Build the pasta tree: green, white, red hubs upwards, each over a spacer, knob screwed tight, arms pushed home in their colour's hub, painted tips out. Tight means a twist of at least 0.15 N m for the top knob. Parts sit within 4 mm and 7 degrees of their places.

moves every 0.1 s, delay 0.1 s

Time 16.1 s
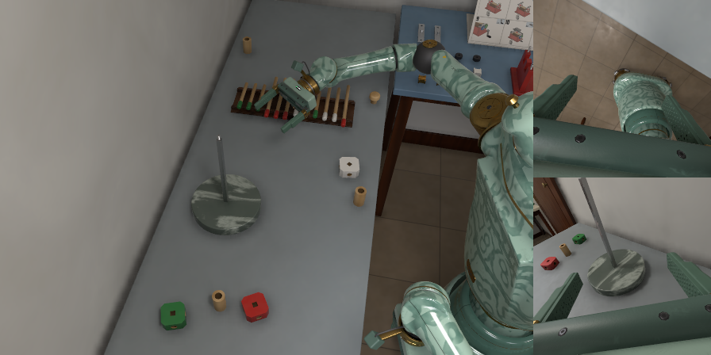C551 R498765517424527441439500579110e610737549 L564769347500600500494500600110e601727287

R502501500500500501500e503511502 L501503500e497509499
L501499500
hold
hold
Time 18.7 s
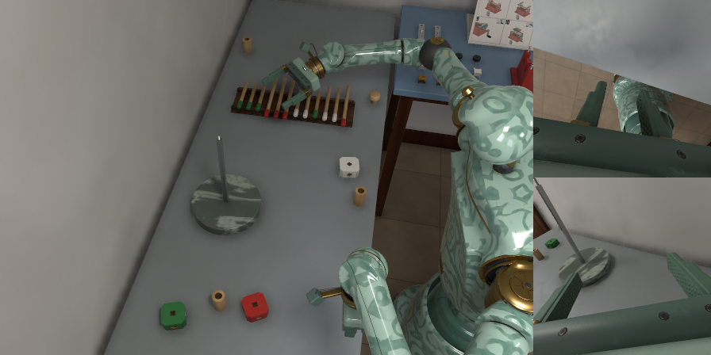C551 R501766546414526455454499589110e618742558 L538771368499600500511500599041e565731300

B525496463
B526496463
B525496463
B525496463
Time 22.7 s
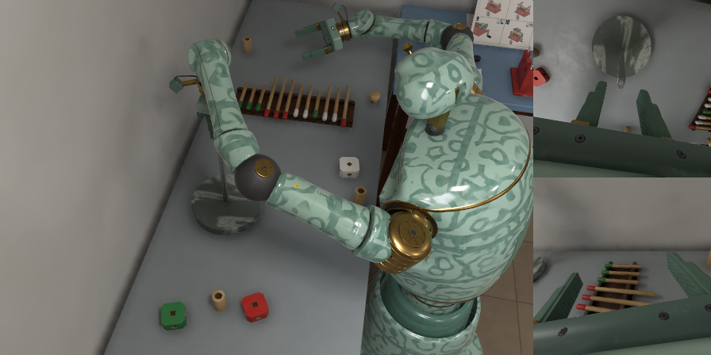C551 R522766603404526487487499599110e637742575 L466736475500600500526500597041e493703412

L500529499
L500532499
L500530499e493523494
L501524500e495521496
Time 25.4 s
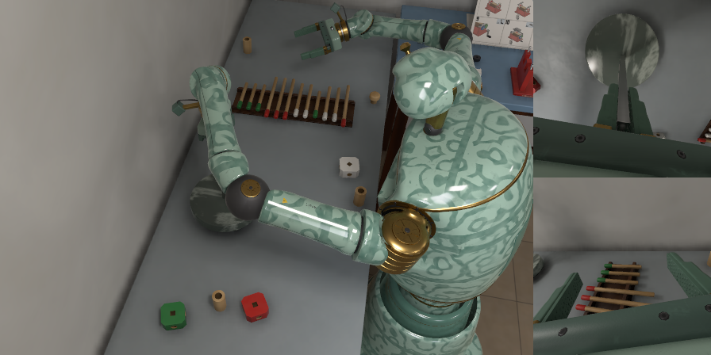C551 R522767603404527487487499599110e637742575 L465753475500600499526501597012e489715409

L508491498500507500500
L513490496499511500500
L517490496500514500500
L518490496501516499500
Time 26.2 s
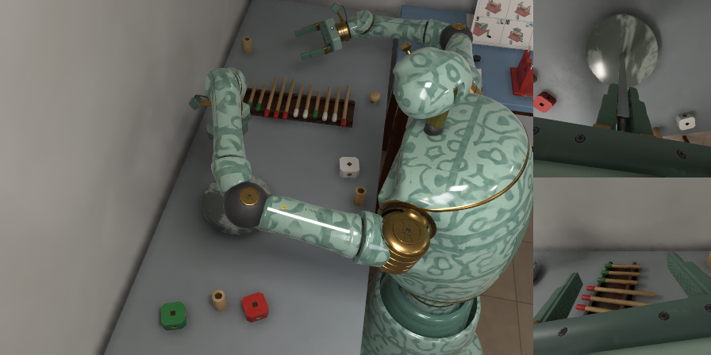C551 R522766603404526487487499599110e637742575 L474751473500600501558499582016e488714404

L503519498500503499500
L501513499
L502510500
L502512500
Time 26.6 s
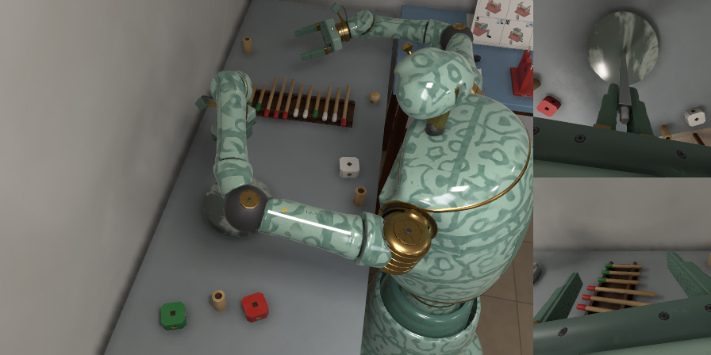C551 R522767603404527487487499599110e637742575 L476754472499600501563500578012e487716403

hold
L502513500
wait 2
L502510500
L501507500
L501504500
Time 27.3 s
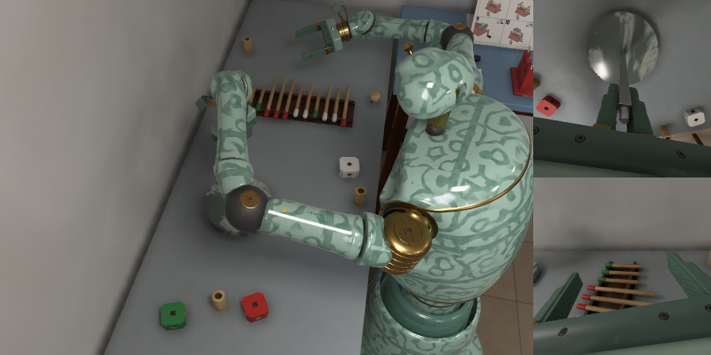C551 R522767603404526487487499599110e637742575 L476754472499600501562500578012e487716403

L500502500499501499512
hold
hold
hold
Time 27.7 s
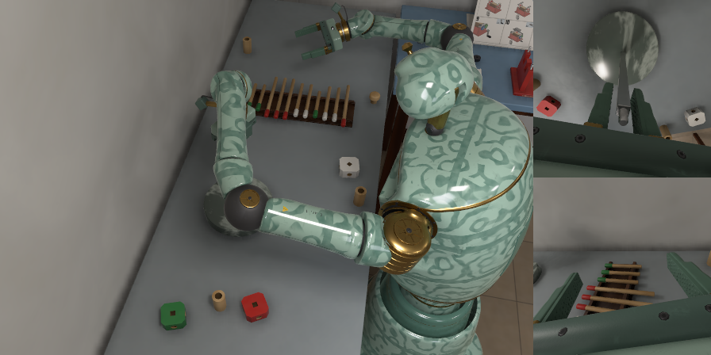C551 R522767603404526487487499599110e637742575 L476754472499600500563500578024e487716403

hold
L499502501500499500500
L497505502500498500500
L497506502500497500500
L498505502500497500500
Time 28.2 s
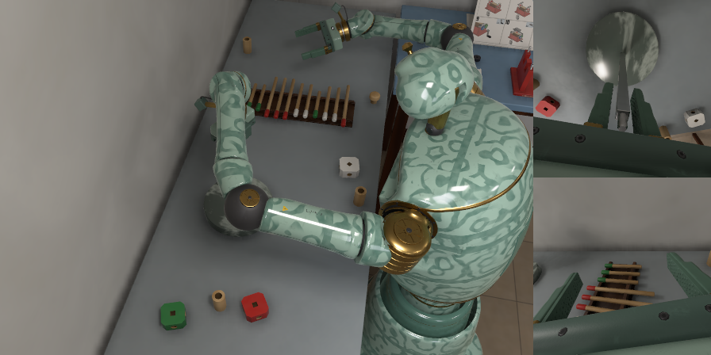C551 R522766603404526488487499599110e637742575 L475755473500600500562500579024e487717403

L499503501
hold
hold
L500499499500500500476
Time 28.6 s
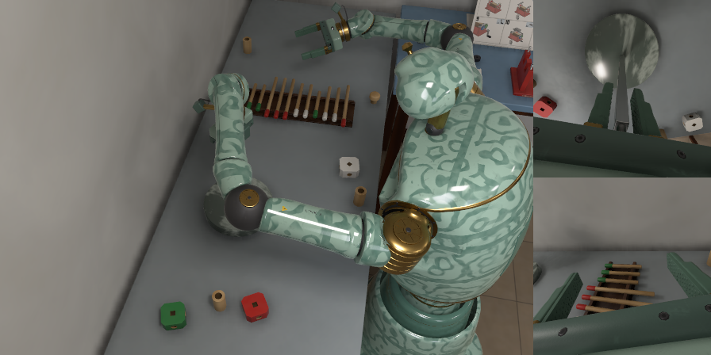C551 R522766603404526487487499599110e637742575 L475757474500600500560500580024e487718404

hold
hold
hold
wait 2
L500497500
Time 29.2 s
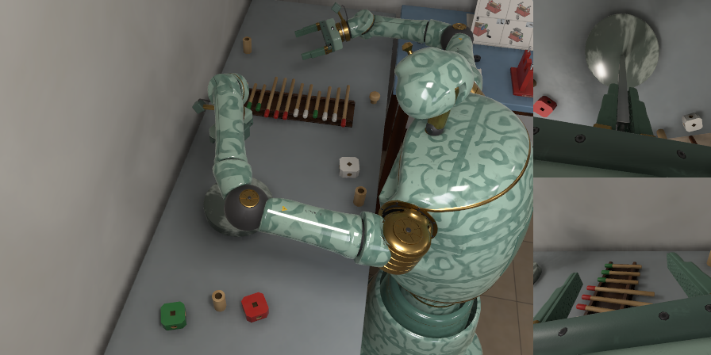C551 R522766603404526487487499599110e637742575 L474757473500600500559500580012e487718404

L501494500
L503493499500503500500
L506492499500505500500
L507493498500505500500
L506496498501504500500
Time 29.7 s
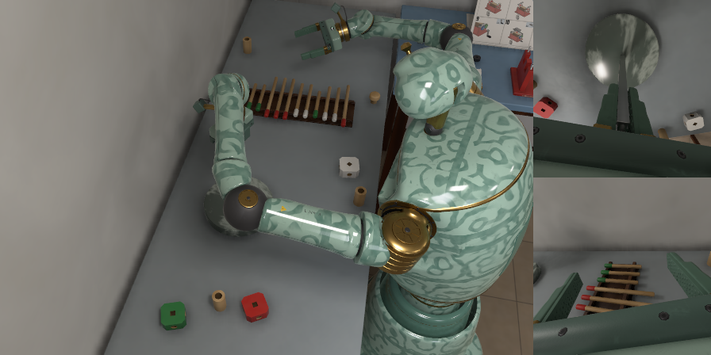C551 R522767603404527487487499599110e637742575 L475757473500600500562500579012e487717404

L505498498
L503500498
hold
L503501497
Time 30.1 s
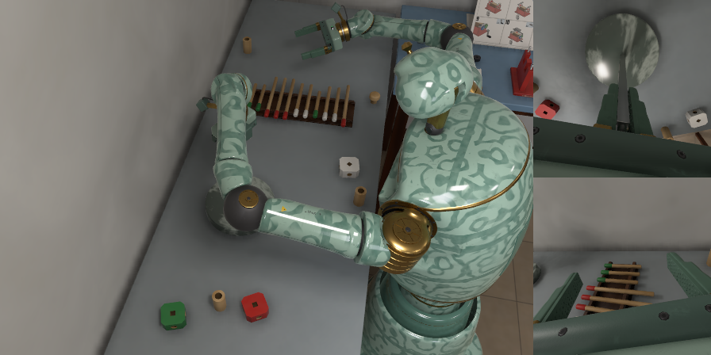C551 R522767603404527487487499599110e637742575 L476757474499600501564500576012e487717403

hold
hold
L503501497500500500524
hold
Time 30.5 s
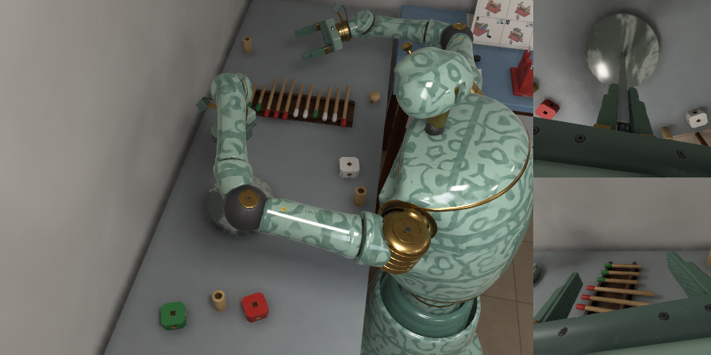C551 R522767603404527487487499599110e637742575 L476757474499600501564500576012e487717403

L501500498
hold
R501500499500500500460 L500499501
R502500494501498499460 L501493500
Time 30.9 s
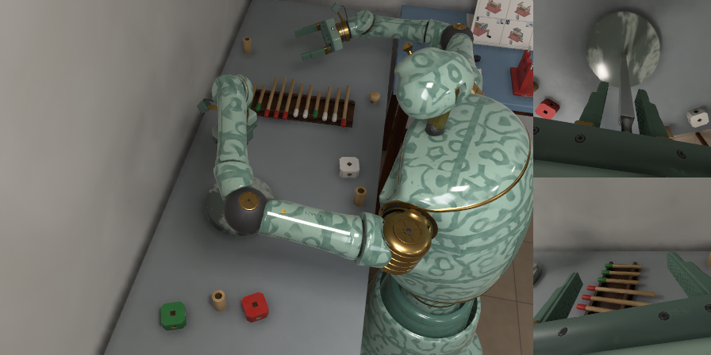C551 R522767603404526487487499599110e637742575 L477757473499600501564500577036e487718403

R504502488502496498467 L501485499
R507506478504492496500 L500472499e504483503
R510509467506488494500 L500460498500500500540e506477504
R512511459508485493500 L501460491501501500540
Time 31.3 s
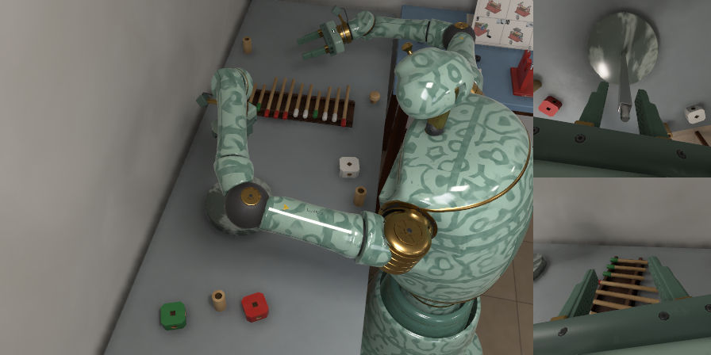C551 R524768597406531482480497598066e638741574 L476750473499600501564500577036e488713404

R514513454508483492500 L500467481503503501540
R515513452508481492500 L498483466507506501516
R515513452508480492500 L497500454510508502500
R515514451507480492500 L491514450511509503500
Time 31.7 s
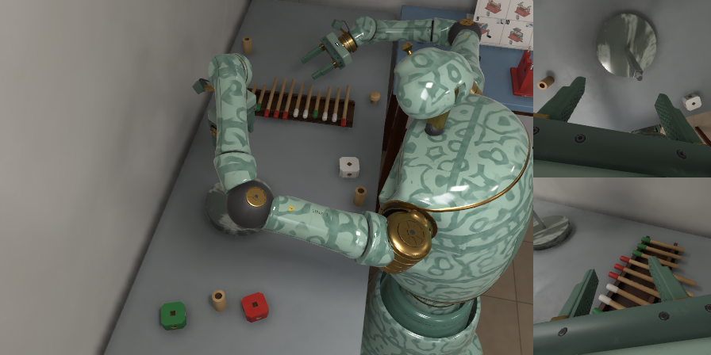C551 R529774578417544464456489589066e641738574 L476737465498600507568496573091e489707394

R516513451506480493500 L484522452512509503500
R516513452506480494500 L479529457512510503500
R516513453505479495500 L475532459511510504500
R516513453504479495500 L476534459511509505500
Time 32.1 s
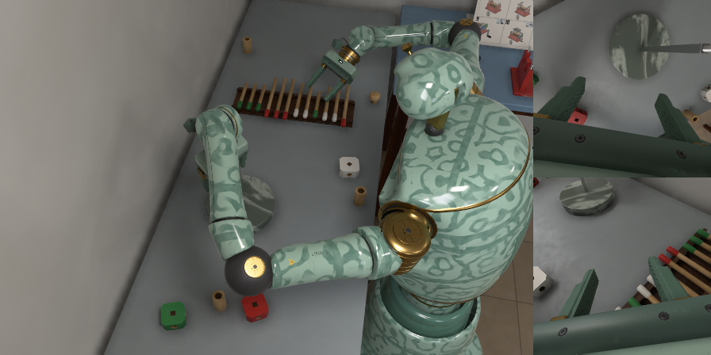C551 R536780557436557448430487571066e641739574 L469746444496597525578488561091e490721366

R516513453504479495500 L479535458512509505500
R517512453503479496500 L482535457512509505500
R517511454503478496500 L482535457511508506500
R517512455502478496500 L482535457511508507500
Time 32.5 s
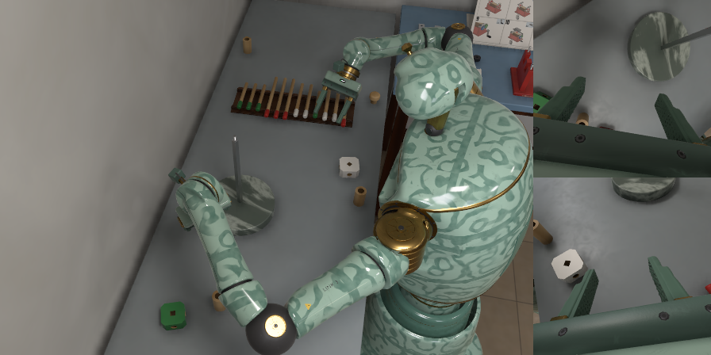C551 R542786536460564434411489544066e636743575 L459762425493590543587485546091e501733344

R517512455501479496500 L482534458511508507500
R517511455500479497500e474516499 L482534457511508507500
R517511456499479497500e471516498 L482534457511508508500
R517511455498479496500e468518496 L482534456511507509500
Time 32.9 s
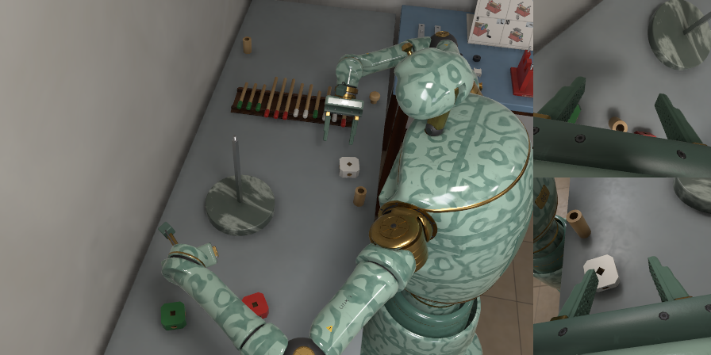C551 R549792515486567427401494513066e626750575 L451777406491581558594487532091e514735331

R516511457498479497500 L482534457511507509500
R515509461498481498500 L483532459511507509500
R513507466497484498500 L485530462510506509500
R510505477497489498500 L489522472507504507500
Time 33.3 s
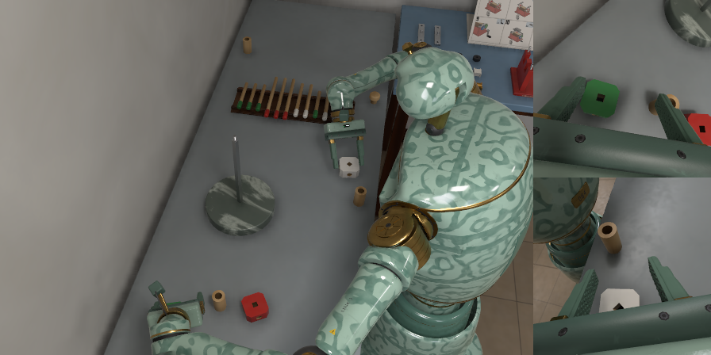C551 R556797496513565425402498481066e612759573 L443793387488568572598496520091e517737329

R506503487499493499500 L493513483504503504500
R503501494 L497505492502502502500
R501500498
hold
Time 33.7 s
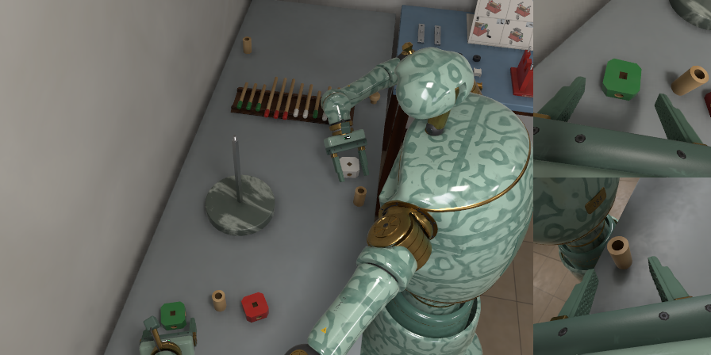C551 R559799489523563426405500470066e605762570 L439800378488562578599501515091e514742331

hold
R502504495 L500504505
R504508489 L499509512
R507514482 L498514519
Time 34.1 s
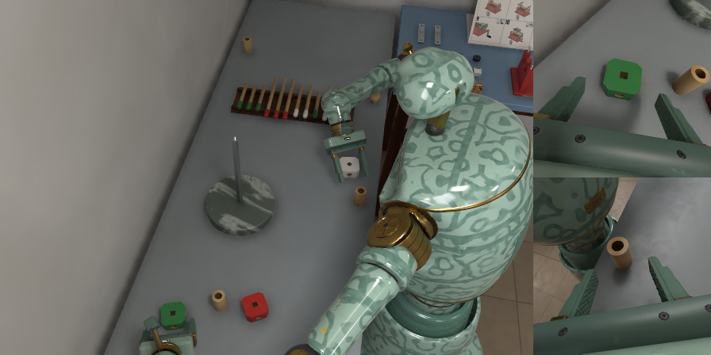C551 R559800488523562425405500470066e605763570 L439800378488562578599501515091e514742332

R509518478 L497518524
R508517479500500500500 L497518523
R507514483 L498514518
R504509489500500500500 L499508511
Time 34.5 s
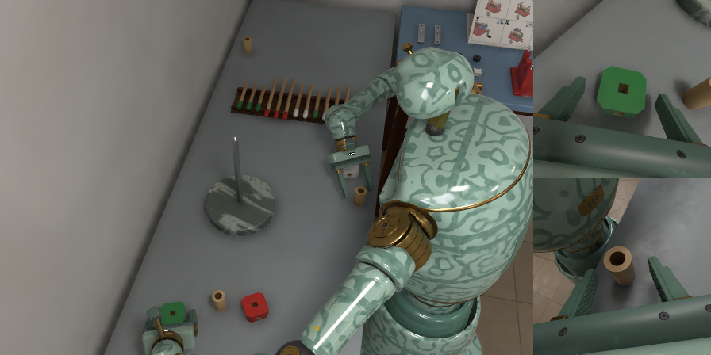C551 R562807479524562425405500470066e604768567 L438808388488562578599501515091e511747335

R503504494 L500504506
R501501498
L500500501
R500500500 L500499500
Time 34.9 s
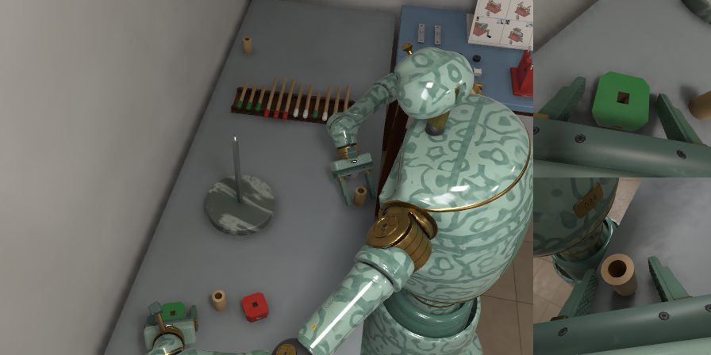C551 R564809476524562425405500469066e603771565 L437811391488562578599501515091e510749337

R500500500500500500460 L500499500500500500460
R500500500500500500460 L500499500500500500460
R501499500500500500460 L501499500500500500460
R501499500500500500467 L501499499500500500460
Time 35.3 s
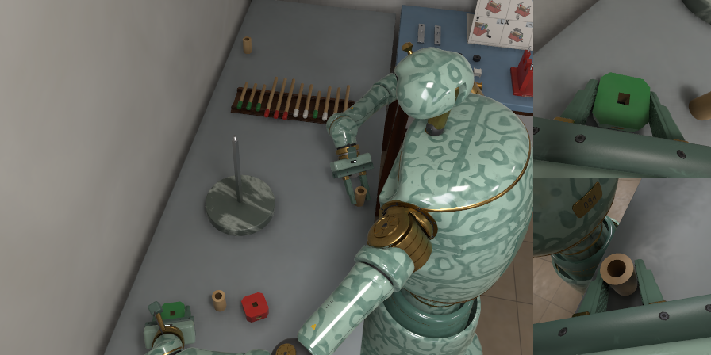C551 R563810476524562425405500470030e603771565 L437810391488562578599501515057e510749337

L500499499500500500490
L500499500500500500490
L501499500500500500490
L501499500
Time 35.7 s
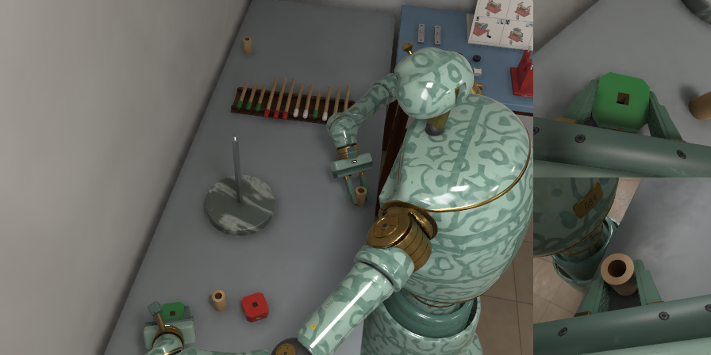C551 R564809476524562425405500470030e603771565 L437810391488562578599501515058e510749337

hold
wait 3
R500496500
R500489500 L500498500
R497477500500501500500 L500495500
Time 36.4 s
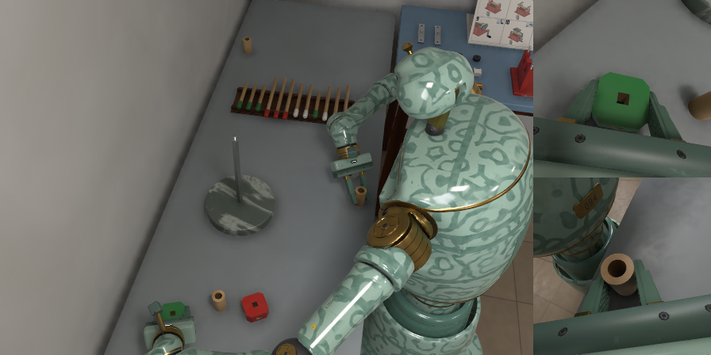C551 R563809476524562425405500470030e603770566 L437810391488562578599501515058e510749337

R493466501500502500500 L500492499
R480458503501505500500 L501489499
R467456504501509500500 L501486500
R457457505501512500500 L500484500
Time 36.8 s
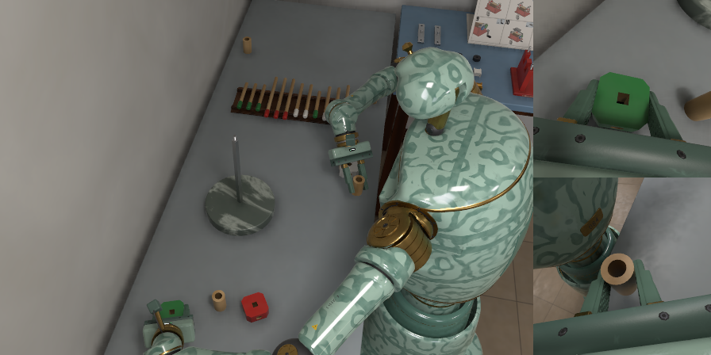C551 R559795477520563425403500474030e599766567 L437807391488562578599501515058e510747336

R452458506501513501500 L500483500
R450459507501513501500 L501485500
R449459507500514501500 L501487500
R450459507500514501500 L500490500
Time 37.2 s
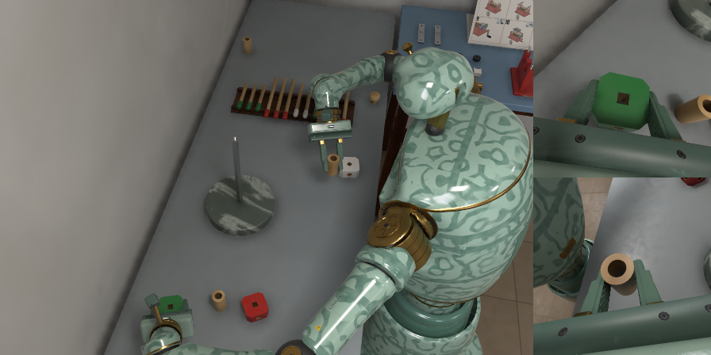C551 R538776480506564424400500492030e588759566 L437801391488562577599501515058e511744334

R450459507500514501500 L500494500
R450459507500515501500 L501497500
R450459507500515501500
R450458507499514501500
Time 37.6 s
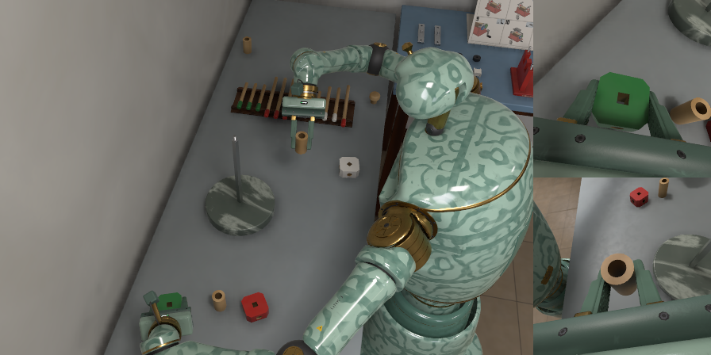C551 R515758484489564424401500514030e576749563 L437798391488562578599501515058e512743334

R450459508499514501500
R451461508499514501500
R454463507498513501500
R466472505498510501500
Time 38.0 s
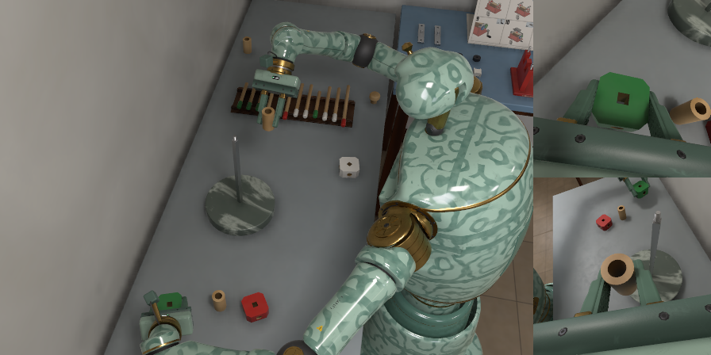C551 R493740487474563427406500534030e565737557 L437798391488562578599501515058e512743334

R479483504499507501500
R490492503
L500499500
hold
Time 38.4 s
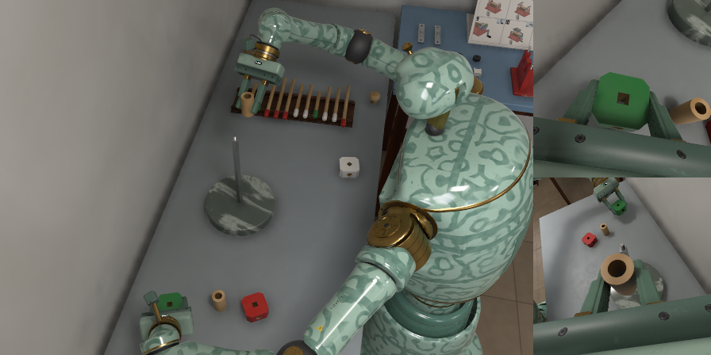C551 R483731489466561429410500543030e560731553 L437798391488562578599501515058e512743334

hold
R498500493
R494501485
R489501475
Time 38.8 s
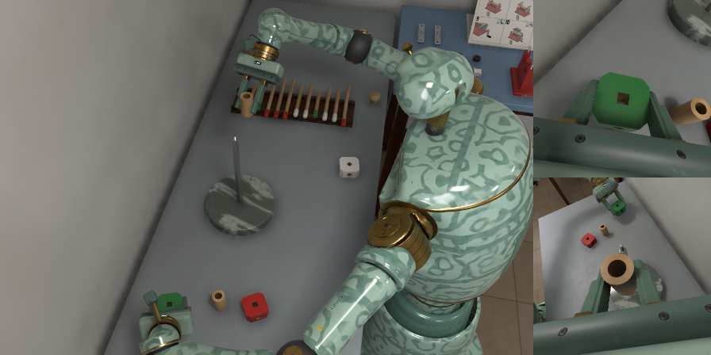C551 R482731488466561429410500544030e559731552 L437798391488562578599501515058e512743334

R486502469
R487504471
R490505478501501501500
R495506487
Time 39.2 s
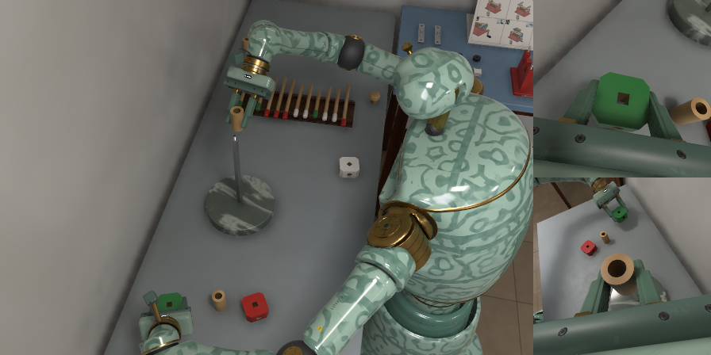C551 R476732476466562429410500543030e553730544 L437798391488562578599501515058e512743334

R499508495
R500510498
R500511500
R501510500
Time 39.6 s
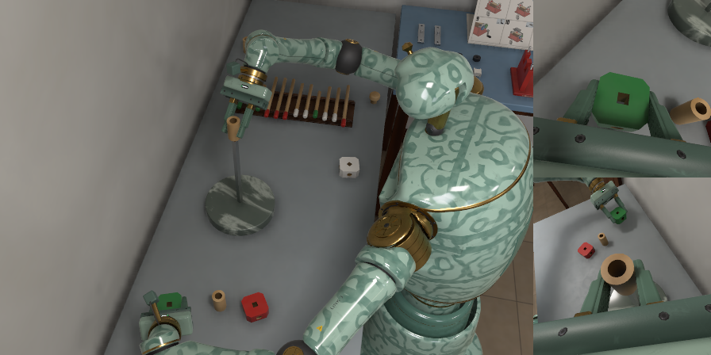C551 R474736473465562430410499544030e552732542 L437798391488562578599501515058e512743334

R502509500
R501507500
R500504500
hold
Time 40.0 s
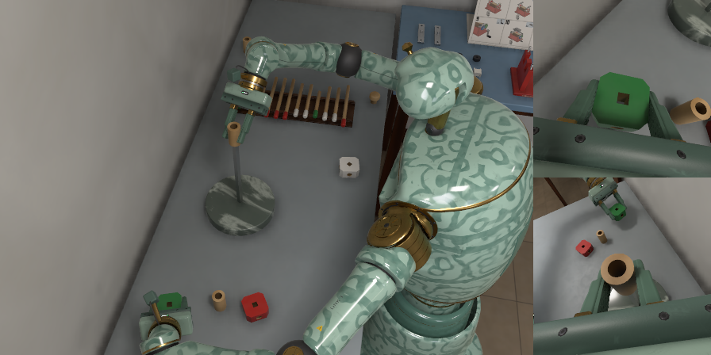C551 R475740473465562430410499544030e552735542 L437798391488562578599501515058e512743334

R501500500
hold
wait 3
R501498500
hold
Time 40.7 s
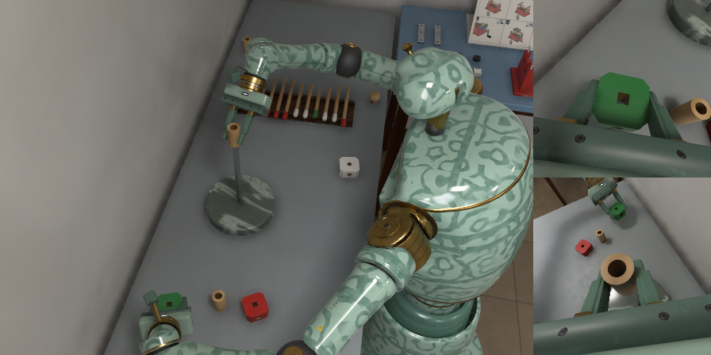C551 R474741473465562430410499544030e552735542 L437798391488562578599501515058e512743334

hold
R501499500
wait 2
R501507500
R501516500
R501528500
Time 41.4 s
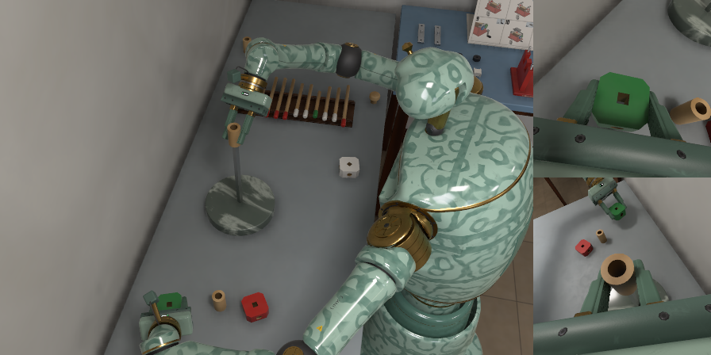C551 R475742473465562430410499544030e552736542 L437798391488562578599501515058e512743334

R501538500
R501544500
R501546500
R501545500e506529497
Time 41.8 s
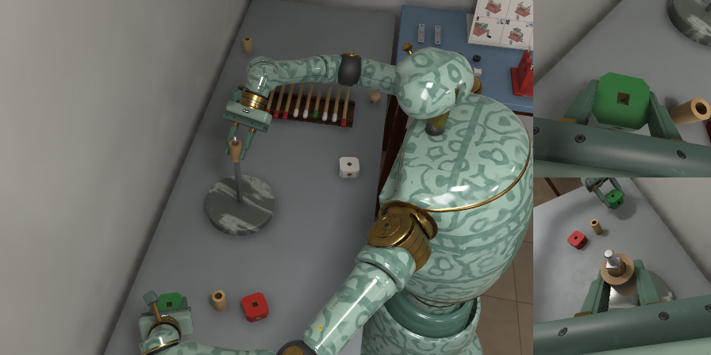C551 R475758473465562430410499544030e554745544 L437798391488562578599501515058e512743334

R501545500
R500546500
R500545501500500500500
R501544500
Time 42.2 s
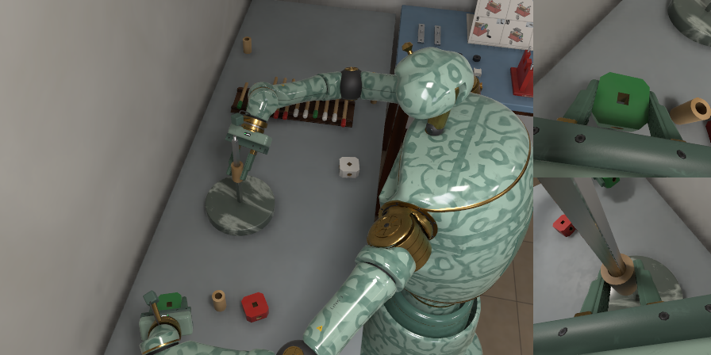C551 R475779473465562430410499544030e558757542 L437798391488562578599501515058e512743334

R501543500
R501536500
R501527500
R500516500
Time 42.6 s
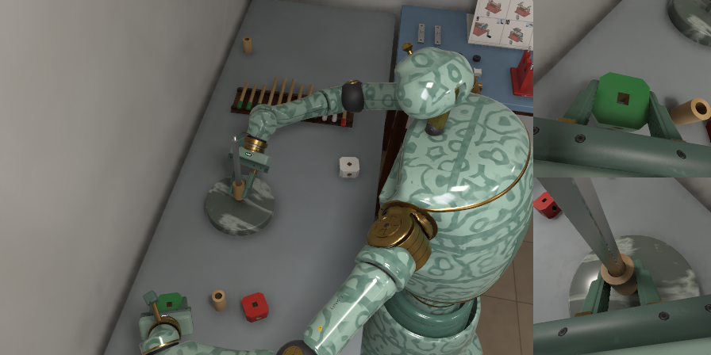C551 R475798473466562429410499544030e560766539 L437798391488562578599501515058e512743334

R500508500
hold
hold
hold
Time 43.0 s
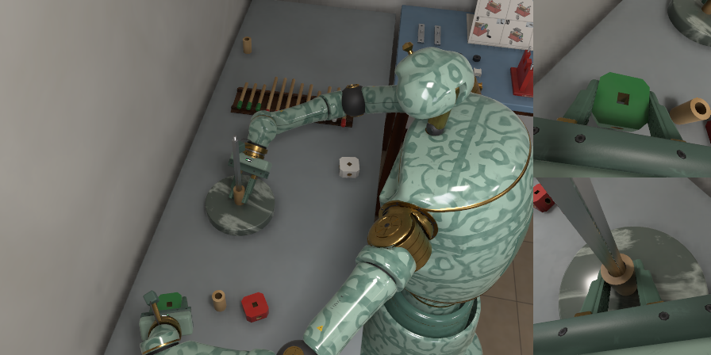C551 R475802473465562429410499544030e561768538 L437798391488562578599501515058e512743334

R501502500500500500516
hold
hold
R500498500
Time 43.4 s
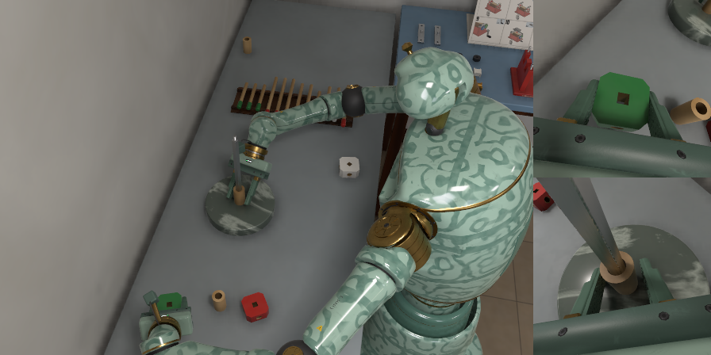C551 R475803473466562429410500544046e561769538 L437798391488562578599501515058e512743334

L502496503500501501500
R501498501 L504491509499503501500
R502496503 L508482519499506500500
R503495505 L513471530499510500500
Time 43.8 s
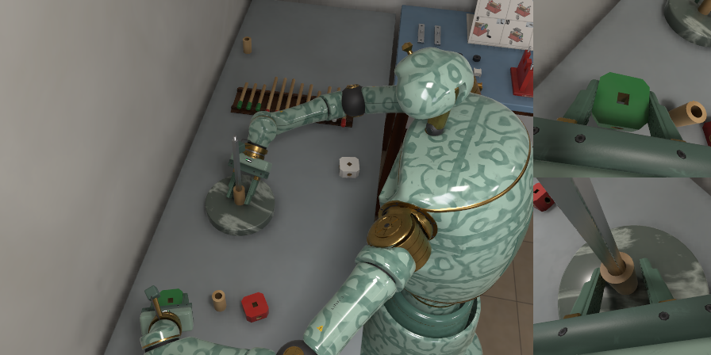C551 R475803473465562429410500544046e561769538 L438795394490563577599502512058e512743334

R504493508 L516464538498513500500
R505490511 L517461542498514500500
R507488513 L517460543498515500500
R508488516 L518460543499515500500e481493519
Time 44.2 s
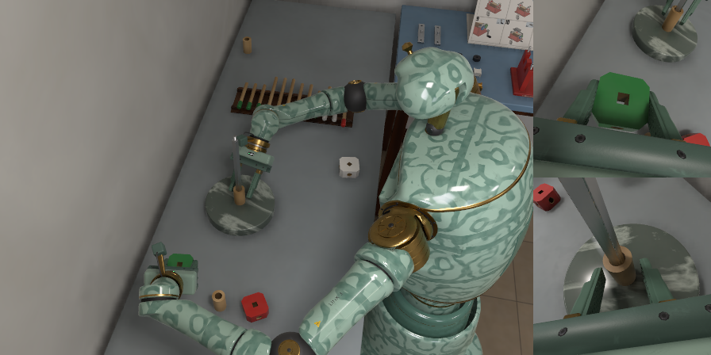C551 R477799477465562429410499544046e562767541 L445780411505565576600502492058e508741337

R509489519 L518459543500515499500e480491522
R511490521 L518459543500515499500
R512492523 L517460543500515500500
R513494525 L517459542501515500500
